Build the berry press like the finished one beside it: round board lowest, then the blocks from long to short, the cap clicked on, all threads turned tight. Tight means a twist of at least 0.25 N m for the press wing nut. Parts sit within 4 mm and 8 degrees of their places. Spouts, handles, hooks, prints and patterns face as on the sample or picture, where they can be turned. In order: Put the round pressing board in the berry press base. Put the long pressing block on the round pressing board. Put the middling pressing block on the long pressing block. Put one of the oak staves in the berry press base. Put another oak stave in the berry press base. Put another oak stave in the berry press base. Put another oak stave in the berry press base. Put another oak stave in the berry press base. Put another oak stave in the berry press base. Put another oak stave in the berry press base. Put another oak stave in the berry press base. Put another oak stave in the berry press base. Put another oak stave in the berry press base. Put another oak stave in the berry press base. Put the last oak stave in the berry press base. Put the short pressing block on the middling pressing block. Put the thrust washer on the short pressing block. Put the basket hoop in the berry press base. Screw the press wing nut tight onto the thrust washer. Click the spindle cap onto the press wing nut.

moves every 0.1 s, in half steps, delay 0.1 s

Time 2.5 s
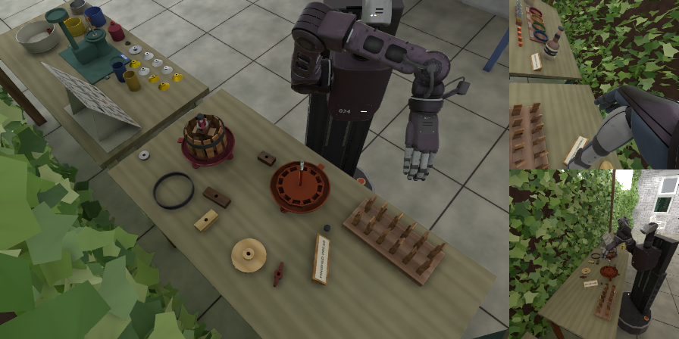C557 R582663361500600500492500400081t513490603i518589604m503589605r489590602l476588586e527620423

Ri496500500m502455466r502447467l506450491
Rm501473462r502462457l506452467
Rm501490476r501485466l501474462
Rr501498485l501494475
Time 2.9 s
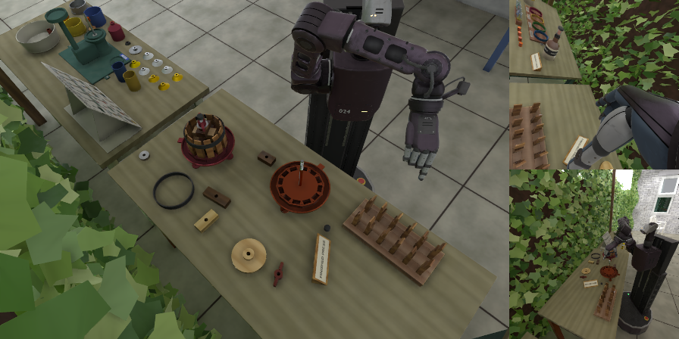C557 R582663361500600500492500400061t513490603i513588604m505539574r491535574l481538578e527620423

Rm500499497r500499494l501501490
R500500500t500504501i500496501r500500496l501500496
R481500498500498500500t500512501i500488501m500500499
R459504494500496497500t500514501i500488501
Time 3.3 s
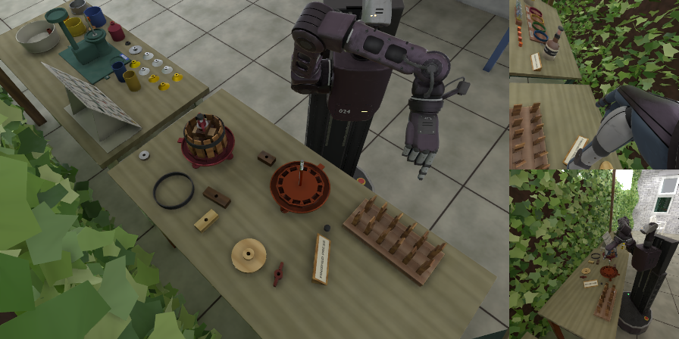C557 R582663361500600500492500400059t513490603i513586605m505536563r492533557l482532552e527620423

R427524489501490493500t500512500i500491499r500500499e410520486
R405550485500488490500t500504500i500499500l500500499e384534483
R395570482499486489500t500517499i500485499m500500498r500500498l500500498e375544489
R394576484499484489500t500501500i500499500m501500500r500501500l500500499e380550498
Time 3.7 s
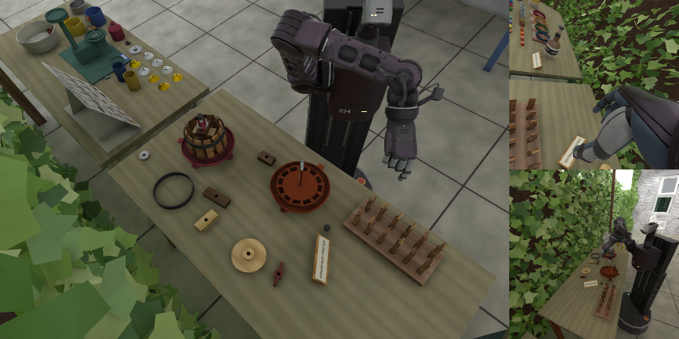C557 R569668359504600500498500400038t513505604i513574606m505536563r492533556l482532550e511623421

R400576486500484490500m500500501e389558503
R398578484502484491500m500500501r500500501l500500501e395568505
R399580483502486491500e403574508
R402582483500486490500e404588509
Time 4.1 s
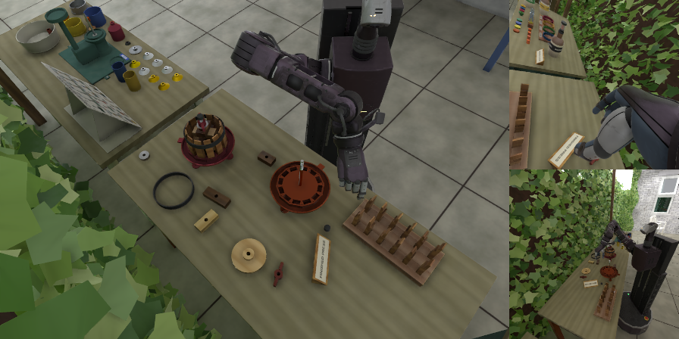C557 R547684355512599501509500400035t513507605i513572606m505536563r492534556l482533550e488635421

R403582485500486490500e409600510
R403582485502486491500e422598516
R401584484503486490500e437588522
R404582484503486490500
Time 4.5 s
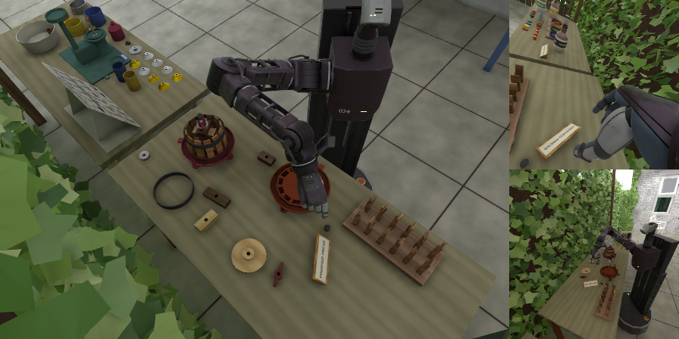C557 R527701351519598503519500402036t513506605i513573606m505536563r492534556l482533550e469654423

R404584484502486491500
R404586484502484491500
R407588483502484491500
R408590485503486492500
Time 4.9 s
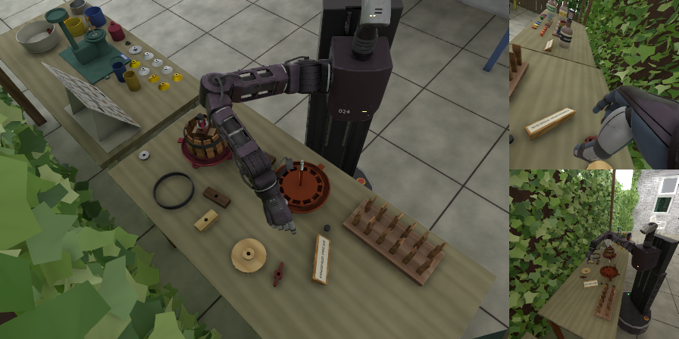C557 R507718348526596508529500404036t513506605i513573606m505536563r492534556l482533550e461670427

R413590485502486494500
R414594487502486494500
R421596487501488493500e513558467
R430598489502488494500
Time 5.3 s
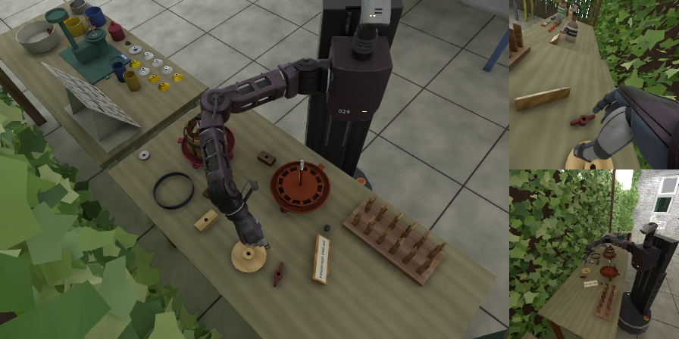C557 R489737344531594513538500408036t513506605i513573606m505536563r492534556l482533550e460683424

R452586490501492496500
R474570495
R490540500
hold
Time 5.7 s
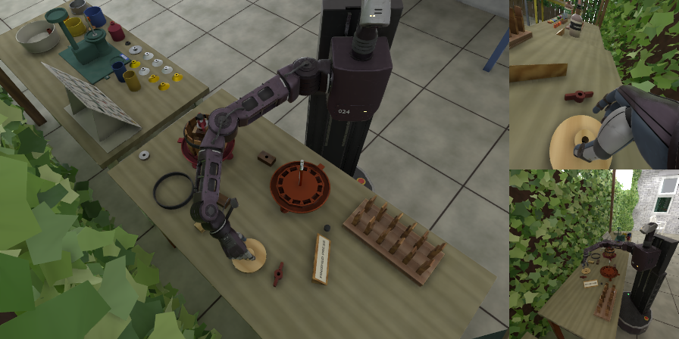C557 R478755342534593516543500410036t513506605i513573606m505536563r492534556l482533550e465695417

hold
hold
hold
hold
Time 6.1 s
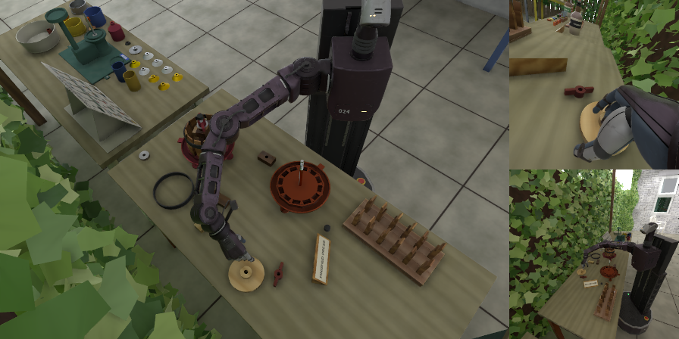C557 R477757343533593516543500410036t513506605i513573606m505536563r492534556l482533550e465696417

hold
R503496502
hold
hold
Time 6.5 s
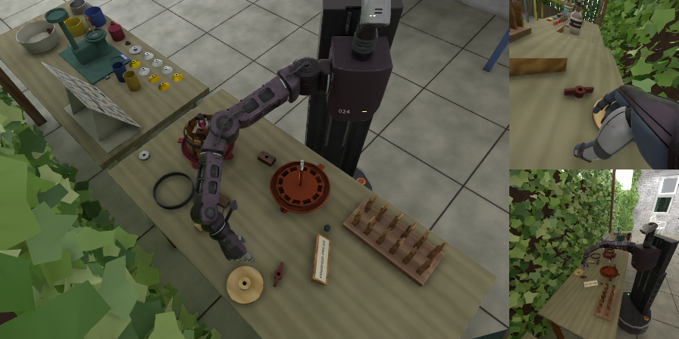C557 R478757343533593516543500410036t513506605i513573606m505536563r492534556l482533550e465696417

R503498502
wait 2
R499488484500510500500
R496478466500524500500
R495482448500546500500
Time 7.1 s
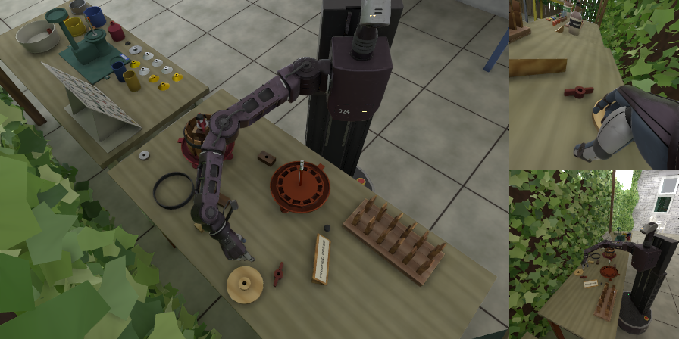C557 R478756342534593515541500409036t513506605i513573606m505536563r492534556l482533550e465695417

R492492435500562500500
R491504430500572500500
R493510431499572502500
R496520444499556502500
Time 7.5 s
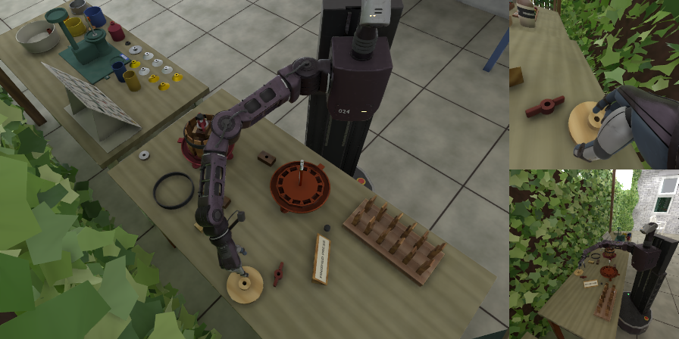C557 R476754329537593502504501400036t513506605i513573606m505536563r492534556l482533550e467693413

R497526458499534502500
R499520479499516502500
hold
hold
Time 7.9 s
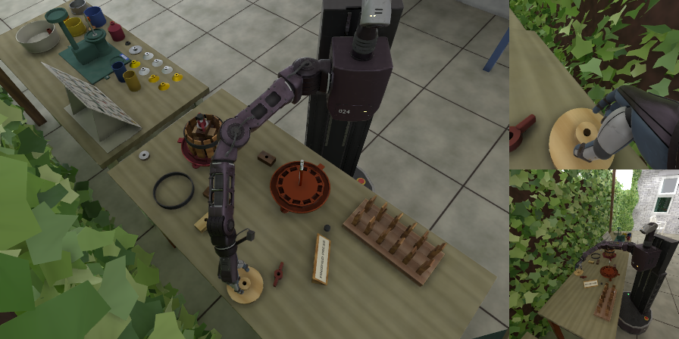C557 R475759319536593492476500403036t513506605i513573606m505536563r492534556l482533550e472693407

hold
hold
R500514503t500504500i500497500
R499528502t501517499i501484499m500500498r500500498l500501499
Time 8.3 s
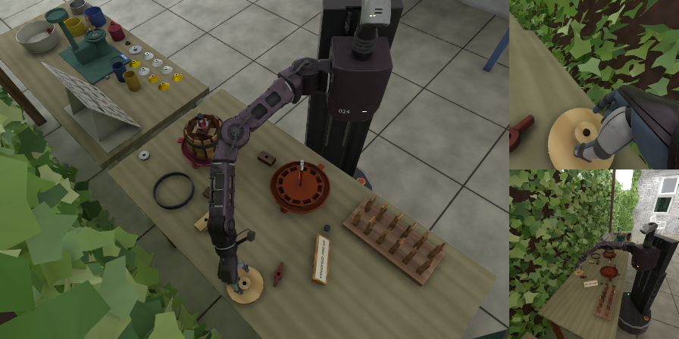C557 R475759319536593491476500403036t513506605i513573606m505536563r492534556l482533550e472693407

R500532503t500506500i500495500m500500499r500500499l501500500
R502524501t501520497i501481497m500500498r500500498l500500498
R502512501t499494500i499506500m500500501r500500501l500500501
Rt499492500i499507500
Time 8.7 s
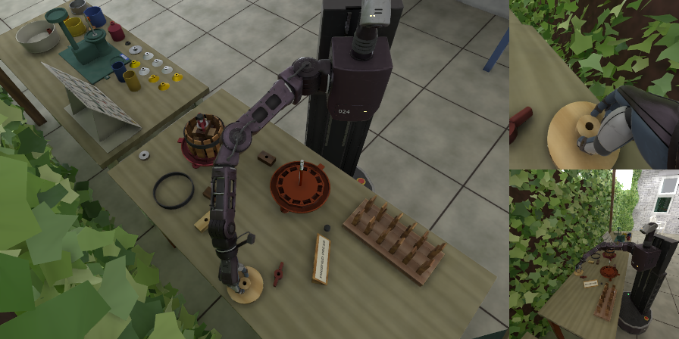C557 R474765319536593491476500403020t513517604i513562605m505537561r492534555l482533549e473698407

R502502504t499491500i499509500
Ri500504500
Rt500499500i500501500
Rt500507500i500495500
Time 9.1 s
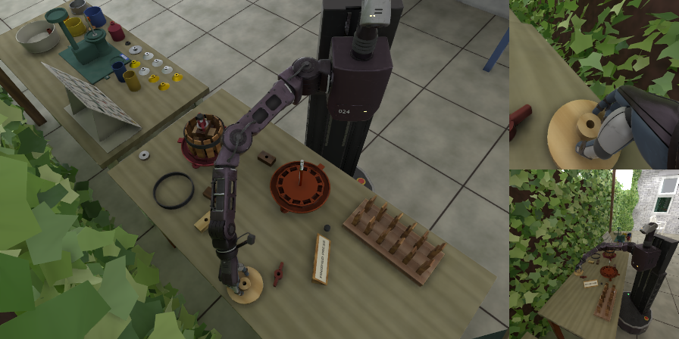C557 R474766319536593491476500403032t512509604i512570605m505537562r492534556l482533550e473698407

Rt500507500
Ri500495500
Rt500504500i500495500
Rt500503500i500495500
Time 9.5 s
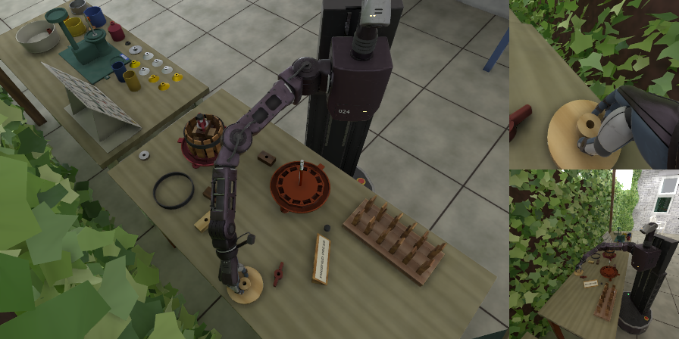C557 R474765320536593491476500403023t512515604i512564605m505537562r492534556l482533550e473698407

Rt500503500i500495500
Rt500501500i501500500
Rt501505499i501494499r500500499l501500499
Rt501511498i501488498m500500497r500500498l501500498
Rt501515497i501484496r500500497
R502492501l500500498
R502484501t501516496i502484496m500500497r500500498l500500498
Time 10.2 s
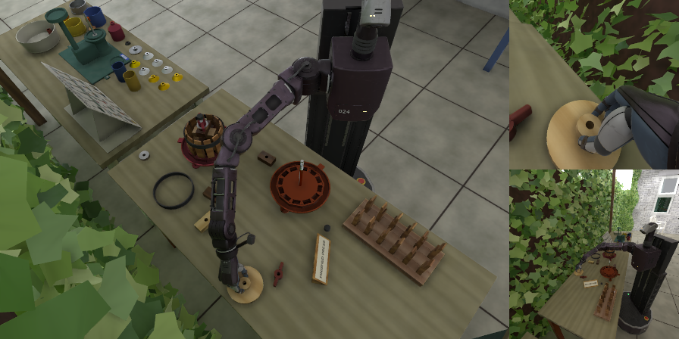C557 R474765320536593491476500403018t513518604i512560605m505537560r492534553l482533549e473698407

R508466506500498500500t501517496r500500498
R516448515500492500500m500500497r500500498l501500498
R533442533500482500500m500500497r500500498e471446528
R554452554500468500500
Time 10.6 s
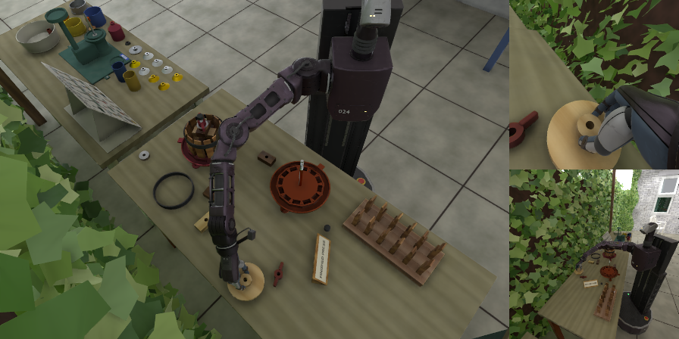C557 R476758321536593492479500402018t512518604i512560605m505537557r492534551l482533546e471694408

R561466562500464500500m500500498r500500498l500500498
R552472553500472500500
R534478534500484500500
Rm500501499r500501498l500501499
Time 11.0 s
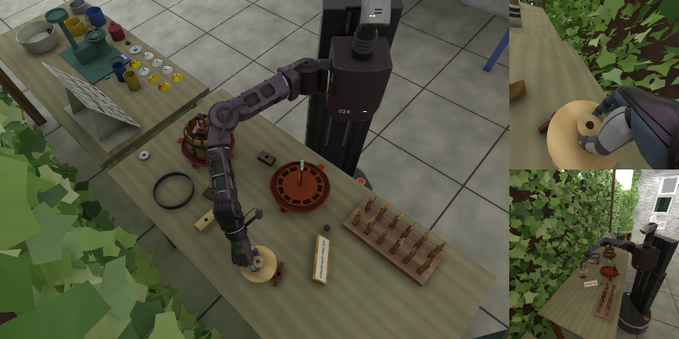C557 R486752332536593499499500400018t512518604i512560605m505537554r492533549l482533544e465686416

R506496505
hold
hold
R502496501
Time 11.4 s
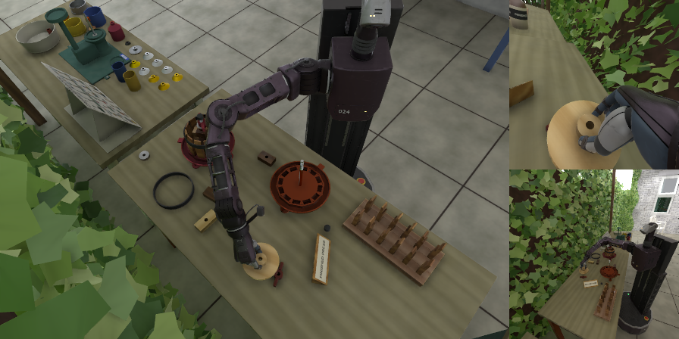C557 R487751333537593500501500400018t512518604i512560605m505538553r492534548l482534544e464685418

R502492501m500500499r499501499l500501499e500494500
R503482502e500486497
R503470502e500472500
R503460502e499466502
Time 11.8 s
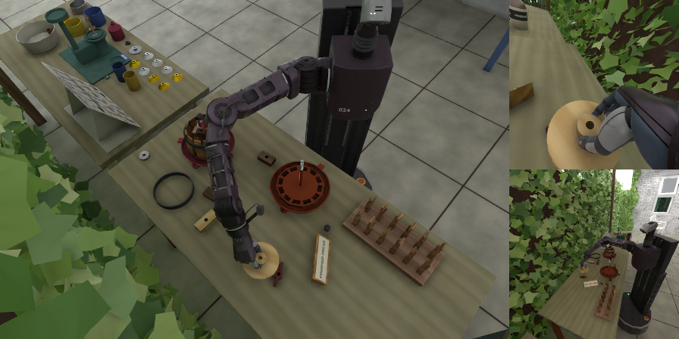C557 R487749333537593500501500400018t512518604i512560605m505538553r491535547l482535543e464683417

R502450501e499460502
R502448501e499458502
R503456502e499462502
R503460502e499464502
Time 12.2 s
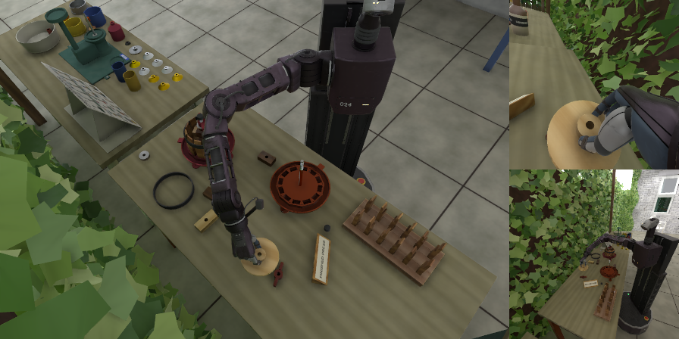C557 R487739333537593500501500400018t512518604i512560605m505538552r491535547l482535543e464675418

R502460501e500462500
R502460501e500462500
R503460502e500464497
R503458502e498460499
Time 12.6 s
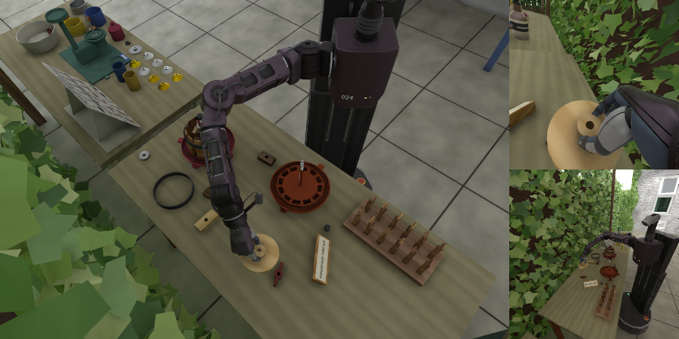C557 R487732333537593500501500400018t512518604i512560605m505538552r491535547l482535543e464667418

R502454501e500456500
R502452501e500456500
R503458502e499464502
R503464502e499468502
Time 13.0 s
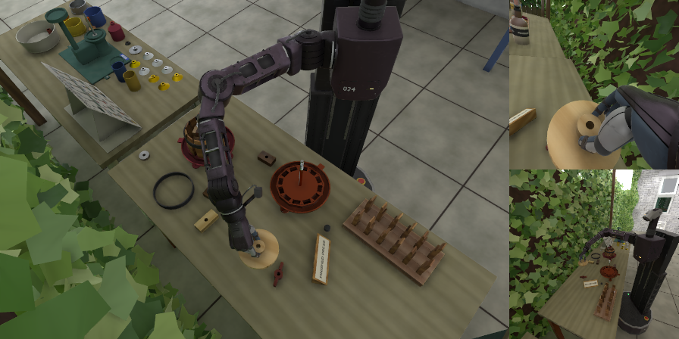C557 R487723333537593500501500400018t512518604i512560605m505538552r491535547l482535543e464658418

R503464502e498466499
R502456501e500458500
R502452501e498456499
R503450502e499456502
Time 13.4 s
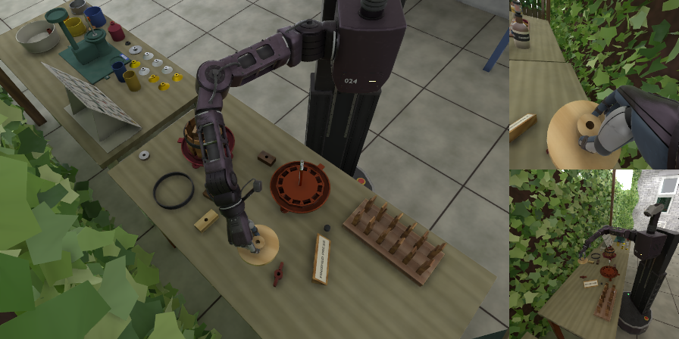C557 R487715333537593500501500400018t512518604i512560605m505538552r491535547l482535543e464651418

R502456504e499458502
R502460504e499460502
R502458501e500460500
R503458500e500462500
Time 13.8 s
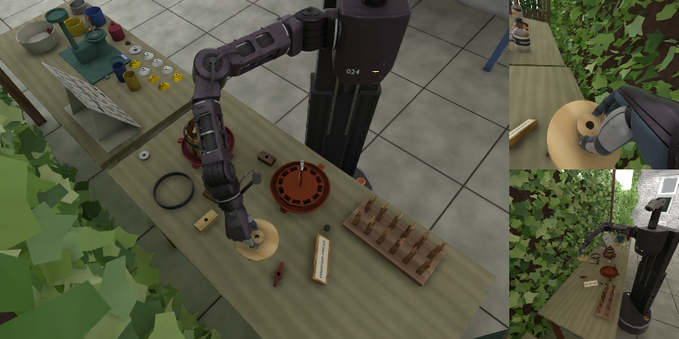C557 R487706333537593500501500400018t512518604i512560605m505538552r491535547l482535543e464642418

R503464502e501462496
R503476502e500474500
Re500490500
hold
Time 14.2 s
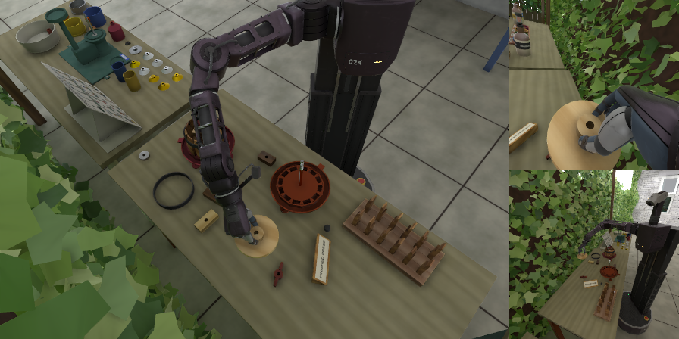C557 R487701333537593500501500400018t512518604i512560605m505538552r491535547l482535543e464634417

hold
hold
hold
R513478520500494500500
R522464540500488500500
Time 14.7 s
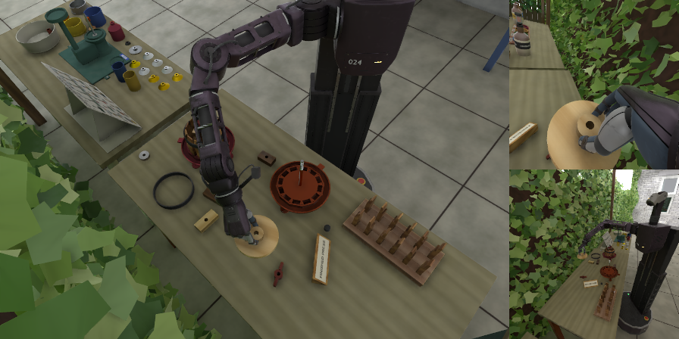C557 R487701333537593500501500400018t512518604i512560605m505538552r491535547l482535543e464634417

R541464572500478500500
R555476598500466500500
R564488613500460500500
R565498616501458498500
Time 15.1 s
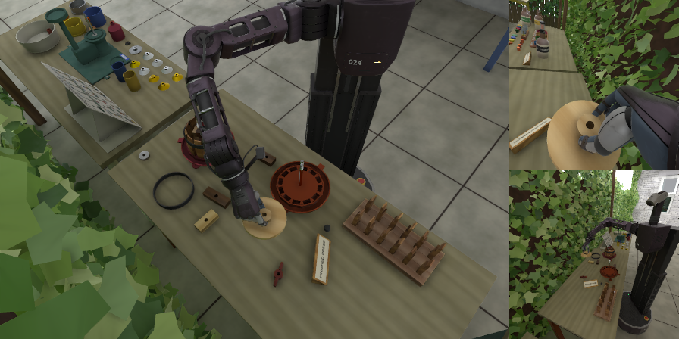C557 R494695346536593505516500401018t512518604i512560605m505538552r491535547l482535543e459631427

R568504618501456498500
R568510618503456500500
R568514618502456501500
R567518615500458500500
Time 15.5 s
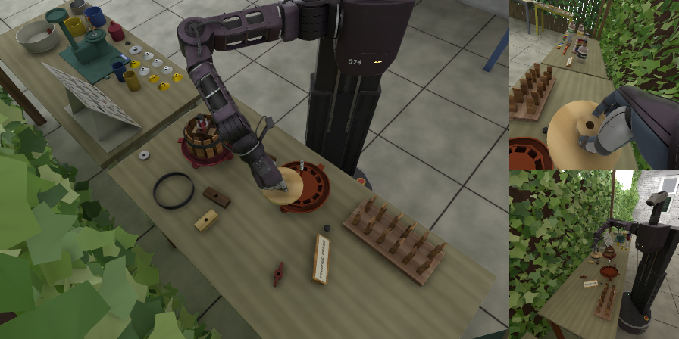C557 R507696370533593516544500410018t512518604i512560605m505538552r491535547l482535543e454634440

R566526611501458498500
R559534604503462500500
R544538577503472500500
R529538548501484498500
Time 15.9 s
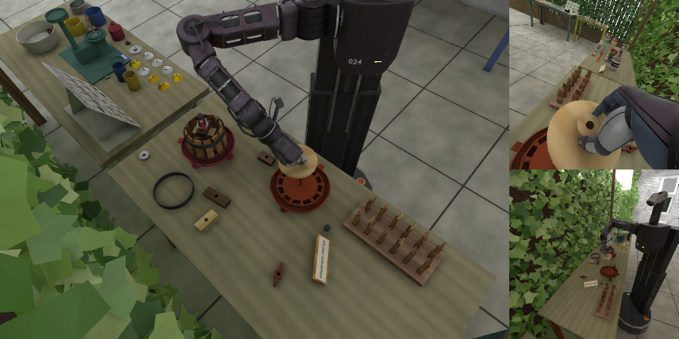C557 R519701392527593524567500426018t512518604i512560605m505538552r491535547l482535543e452638447

R515528519
R506518505
hold
hold
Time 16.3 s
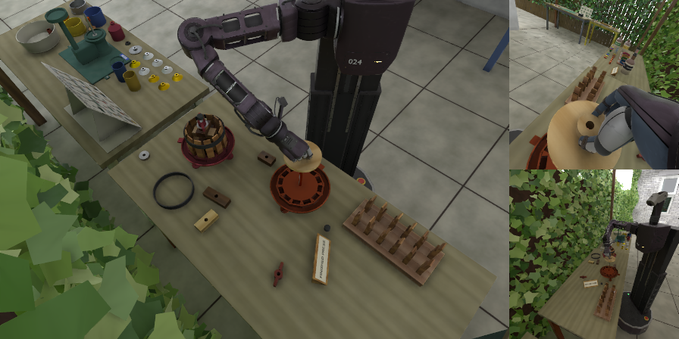C557 R522707399526593526572500431018t512518604i512560605m505538552r491535547l482535543e452639446

hold
R501504498
R502510497503502500500
R502512497
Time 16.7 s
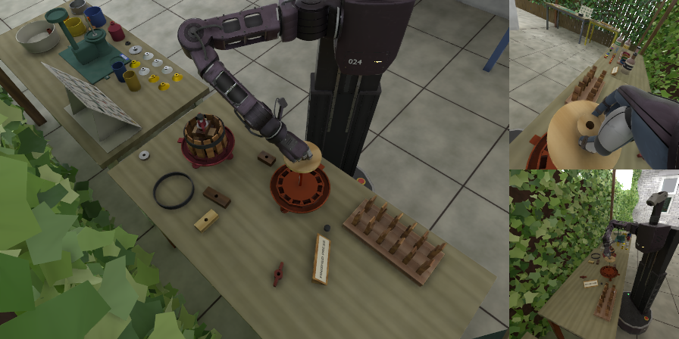C557 R522707398526593526572500431018t512518604i512560605m505538552r491535547l482535543e452639446

R503510500
R502508501
R502508501
R503512500
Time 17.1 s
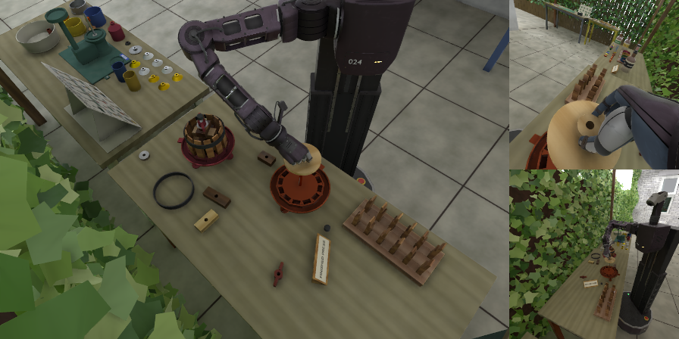C557 R522710398526592528571501430018t512518604i512560605m505538552r491535547l482535543e453640444

R503520500
R503538500
R503556500
R502570501e509536479
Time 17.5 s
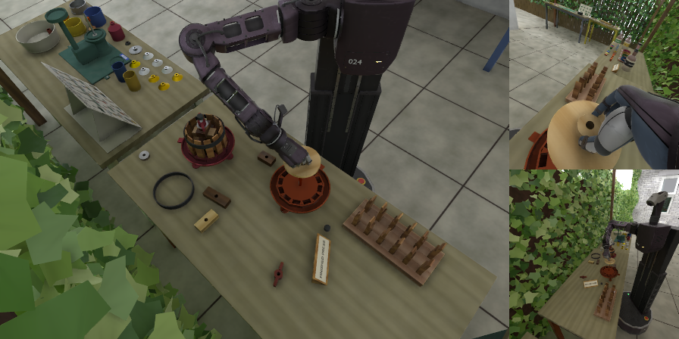C557 R522714398526592527571500430018t512518604i512560605m505538552r491535547l482535543e453641442

R502578501e512546479
R502582501e513546477
R503580500e515542474
R503580500
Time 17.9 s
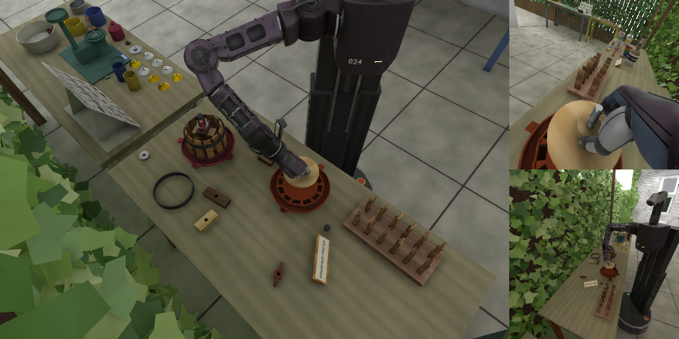C557 R522730398526592528571501430018t512518604i512560605m505538552r491535547l482535543e456649437

R502574501
R502556501
R502534501
R502514501
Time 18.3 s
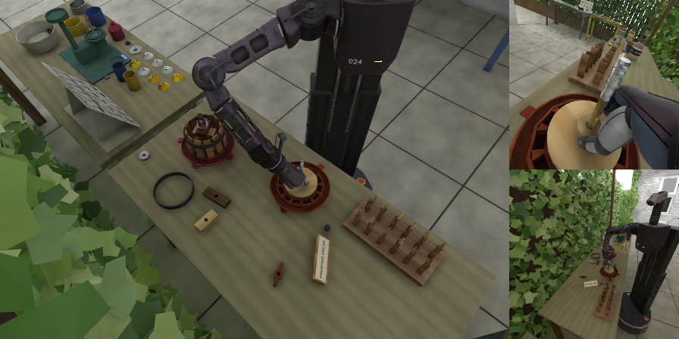C557 R522745398526592528571501430018t512518604i512560605m505538552r491535547l482535543e459659434

hold
hold
R503500500t502513498i502489498r500501500
Rt501504499i501496499
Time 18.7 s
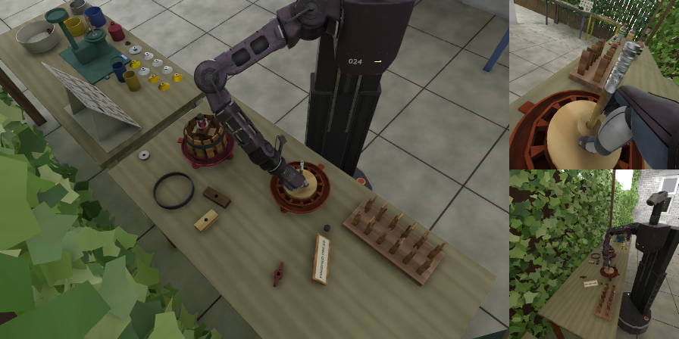C557 R522747398526592527571501430018t512518604i512560605m505538552r491535547l482535543e459660434

Rt500499500i500501500r500499500
R502500501t500497500i500503500r500499500
Rt500495500i500505500
R500496500t500483500i500517500m500499504r500500502l500499503
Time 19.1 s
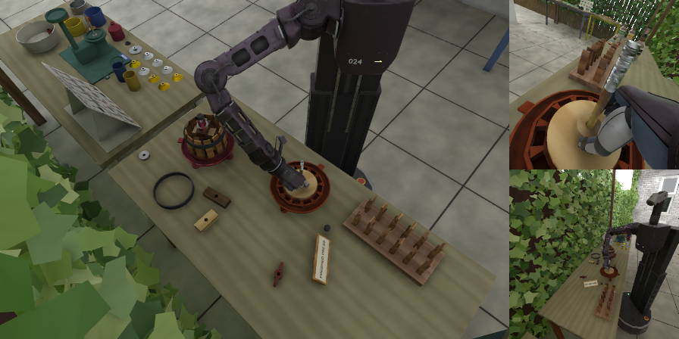C557 R522747398526593527571500430022t512516604i513563605m505538552r491535547l482535543e460660433

R500482497t500485500i500515500m500500505r500499505
R494466495i500510500m500501506r500499504l501498505
R477458490m500500505l500500503
R463458486t500499500m500499504r500500504l500500502
